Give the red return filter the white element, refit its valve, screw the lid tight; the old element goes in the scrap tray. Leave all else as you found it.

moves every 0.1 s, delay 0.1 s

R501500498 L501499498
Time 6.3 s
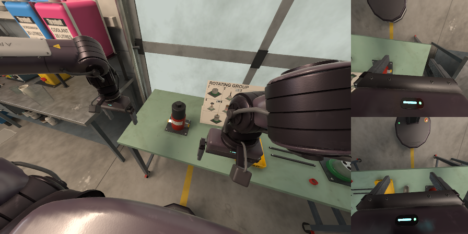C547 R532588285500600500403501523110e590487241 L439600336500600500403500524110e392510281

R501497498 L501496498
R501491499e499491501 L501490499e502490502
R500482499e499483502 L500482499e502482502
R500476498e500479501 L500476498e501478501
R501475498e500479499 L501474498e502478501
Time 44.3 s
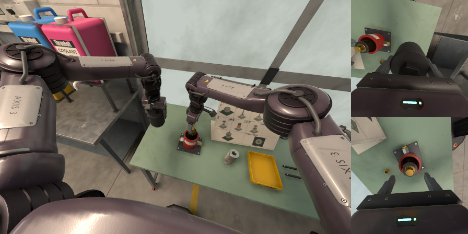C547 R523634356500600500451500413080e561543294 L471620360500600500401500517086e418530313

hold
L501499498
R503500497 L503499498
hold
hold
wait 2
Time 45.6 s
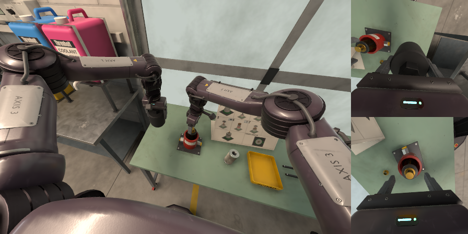C547 R523640355500600500451500413080e561546294 L472620361500600500401500517086e418530314

R501526497
R501522497500500500467
R501515498
R501508497
R501503497
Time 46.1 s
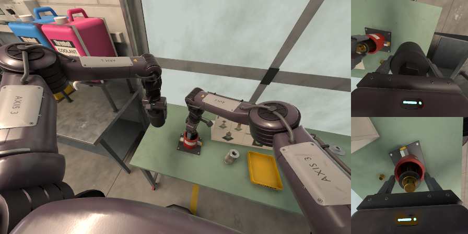C547 R523653355500600500451500413080e558555294 L472620360500600500401500517086e418530313

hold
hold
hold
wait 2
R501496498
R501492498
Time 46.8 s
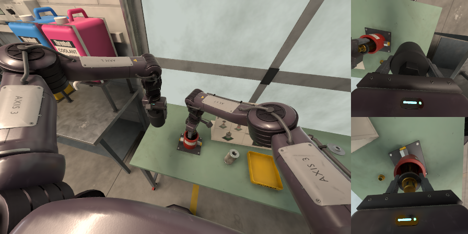C547 R523654355500600500451500413051e558555294 L472620360500600500401500517086e418530313

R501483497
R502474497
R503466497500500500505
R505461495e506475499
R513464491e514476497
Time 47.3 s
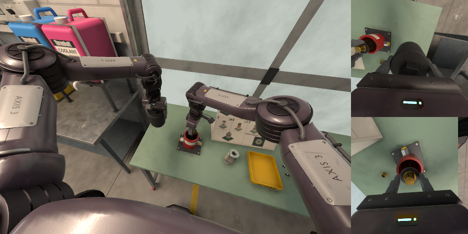C547 R523644355500600500451500413049e561549294 L472620360500600500401500517086e418530313

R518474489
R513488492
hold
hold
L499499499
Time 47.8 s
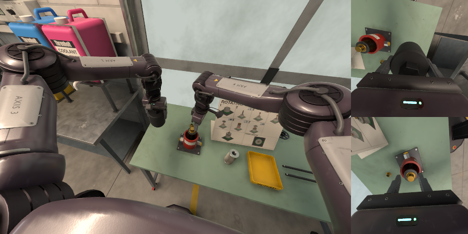C547 R529632353500600500451500413047e569541293 L472620361500600500402500517086e417530314

R500499498500500500532 L500498498
R500499498
R500500499
R499501499
R496501500
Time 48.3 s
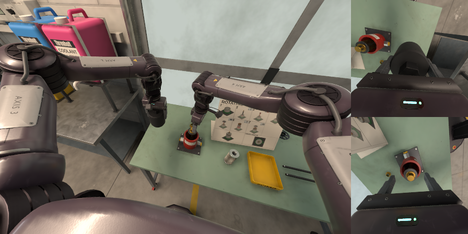C547 R528633353500600500451500413079e568541293 L472620360500600500401500517086e418530313

R495502501
R495503501
R495503501
R496507500
R498513499
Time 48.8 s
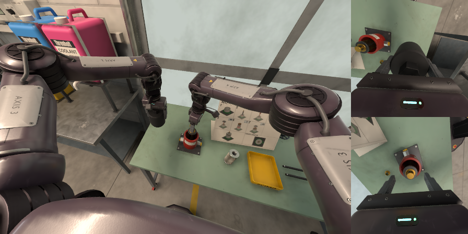C547 R525634354500600500451500413079e564543293 L472620360500600500401500517086e418530313

R498520499
R499527499
R501530498
R501528498
R501522498501500500468
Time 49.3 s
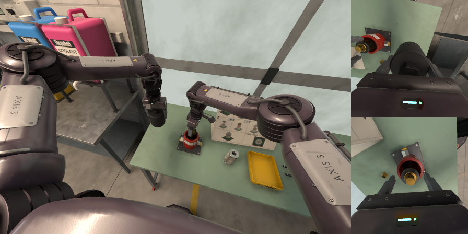C547 R524647355500600500451500413079e560551294 L472620360500600500401500517086e418530313

R501515498
R501507497
R501502497500500500500
hold
hold
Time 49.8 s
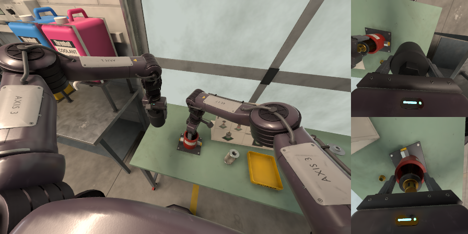C547 R524654355500600500451500413069e559555294 L472620360500600500401500517086e418530313

hold
hold
hold
R501496498
R501492498
R501483498
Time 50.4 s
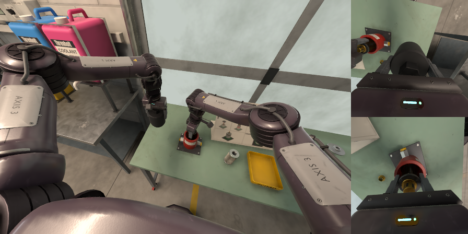C547 R524654355500600500451500413052e559555294 L472620360500600500401500517086e418530313

R502474498
R503465497
R505460495e507475499
R512463491
R522471487
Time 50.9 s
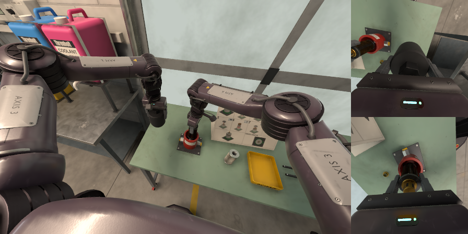C547 R525640355500600500451500413051e563546294 L472620360500600500402500517086e418530313

R533482482
R542492478
R547498476
R548500475
R548500475e536495479
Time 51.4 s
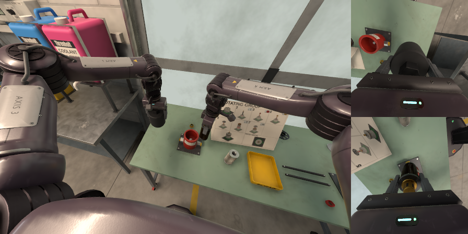C547 R543632346500600500451500413051e585539287 L472621360500600500401500517086e418530313

R548499475
R547499475
R547500475
R548501475
R548500475e525497471
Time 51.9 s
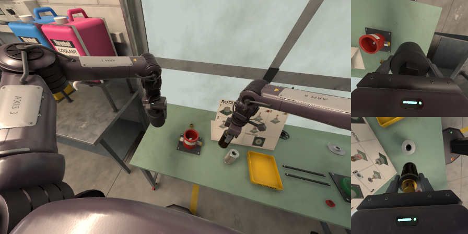C547 R570632333500600500451500413051e606537272 L472620360500600500401500517086e417530313

R548500476
R547500476
R546501475
R546502476
R544507477
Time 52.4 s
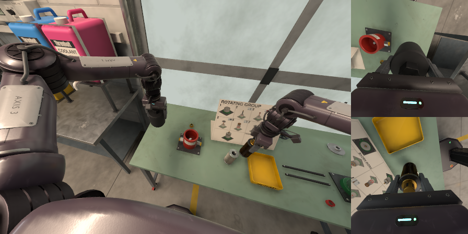C547 R596633321500600500451500413051e619538254 L472620361500600500401500517086e417530314

R541514479e508504482
R537523481
R532529483
R528530485e504518494
R523526488e502517498
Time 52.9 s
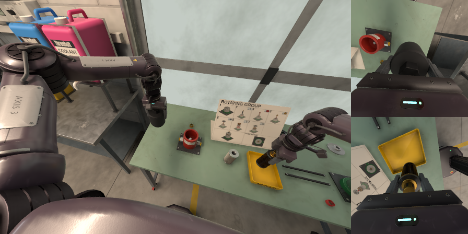C547 R618644311499600500451500413051e625542243 L472620361500600500401500517086e417530314

R515519490
R508511494
R503503497
hold
R498498499
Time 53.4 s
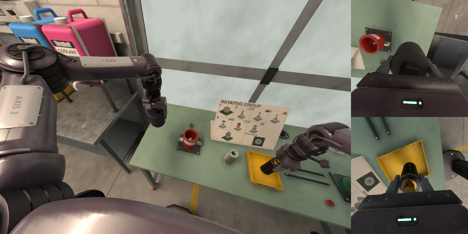C547 R627654307500600500451500413051e626547241 L472620361500600500401500517086e417530314

hold
hold
hold
R498498499
R497497500
hold
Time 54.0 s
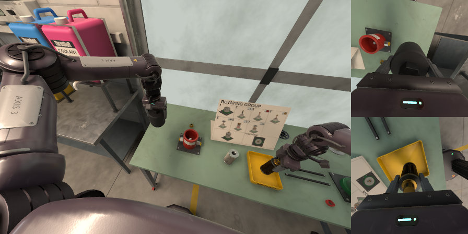C547 R626654307500600500451500413051e626547241 L472620361500600500401500517086e417530314

R498498499
hold
hold
R499501499
R499505499
R498510499
